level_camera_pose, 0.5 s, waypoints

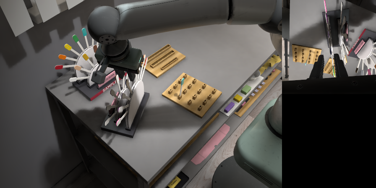R -63 533 529, 10 95 29, -94 0 35, 22. Camera 793, -3 76 65, 100 4 0
R484633382510595529406500535022

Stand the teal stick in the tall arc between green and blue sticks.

R506640401502600502421500561022
